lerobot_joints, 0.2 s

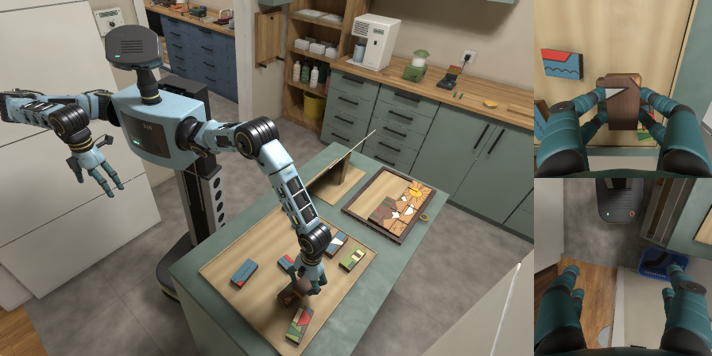R joints 111 14 -82 101 113 -98 1, 347 29 1169, 0 0 -100, 0 100 0, 112, tips 19 -66 131, 19 66 131, -19 66 131, -19 -66 131. L joints -25 128 -59 80 -1 43 5, 226 686 940, 0 0 -100, 25 97 0, 39, tips 18 28 131, 19 -28 131, -19 -28 131, -19 28 131. Torso joints 747. Base. Camera 707 783 1787, -67 -34 -66, -46 89 2
{"right_j1.pos": 111.4, "right_j2.pos": 13.5, "right_j3.pos": -82.1, "right_j4.pos": 101.5, "right_j5.pos": 113.1, "right_j6.pos": -98.0, "right_j7.pos": 1.1, "right_grip.pos": 100, "right_thumb_x.pos": 18.6, "right_thumb_y.pos": -65.8, "right_thumb_z.pos": 131.2, "right_index_x.pos": 18.6, "right_index_y.pos": 65.7, "right_index_z.pos": 131.2, "right_middle_x.pos": -18.6, "right_middle_y.pos": 65.7, "right_middle_z.pos": 131.2, "right_ring_x.pos": -18.6, "right_ring_y.pos": -65.7, "right_ring_z.pos": 131.2, "left_j1.pos": -24.6, "left_j2.pos": 127.7, "left_j3.pos": -58.6, "left_j4.pos": 80.3, "left_j5.pos": -1.1, "left_j6.pos": 43.3, "left_j7.pos": 4.8, "left_grip.pos": 35, "left_thumb_x.pos": 18.4, "left_thumb_y.pos": 27.6, "left_thumb_z.pos": 130.7, "left_index_x.pos": 18.6, "left_index_y.pos": -27.9, "left_index_z.pos": 130.9, "left_middle_x.pos": -18.6, "left_middle_y.pos": -27.6, "left_middle_z.pos": 130.9, "left_ring_x.pos": -18.6, "left_ring_y.pos": 28.0, "left_ring_z.pos": 130.5, "t1.pos": 746.7, "forward.pos": 0.0, "left.pos": 0.0, "turn_left.pos": 0.0}

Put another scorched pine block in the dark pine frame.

{"right_j1.pos": 111.4, "right_j2.pos": 13.6, "right_j3.pos": -82.0, "right_j4.pos": 101.7, "right_j5.pos": 113.1, "right_j6.pos": -97.9, "right_j7.pos": 1.2, "right_grip.pos": 100, "right_thumb_x.pos": 18.6, "right_thumb_y.pos": -65.8, "right_thumb_z.pos": 131.2, "right_index_x.pos": 18.6, "right_index_y.pos": 65.7, "right_index_z.pos": 131.2, "right_middle_x.pos": -18.6, "right_middle_y.pos": 65.7, "right_middle_z.pos": 131.2, "right_ring_x.pos": -18.6, "right_ring_y.pos": -65.7, "right_ring_z.pos": 131.2, "left_j1.pos": -24.3, "left_j2.pos": 127.7, "left_j3.pos": -58.9, "left_j4.pos": 80.5, "left_j5.pos": -1.1, "left_j6.pos": 43.2, "left_j7.pos": 4.7, "left_grip.pos": 22, "left_thumb_x.pos": 18.4, "left_thumb_y.pos": 18.5, "left_thumb_z.pos": 128.9, "left_index_x.pos": 18.6, "left_index_y.pos": -12.8, "left_index_z.pos": 127.3, "left_middle_x.pos": -18.6, "left_middle_y.pos": -13.7, "left_middle_z.pos": 127.8, "left_ring_x.pos": -18.6, "left_ring_y.pos": 14.0, "left_ring_z.pos": 127.0, "t1.pos": 746.7, "forward.pos": -39.6, "left.pos": 11.3, "turn_left.pos": 0.0}
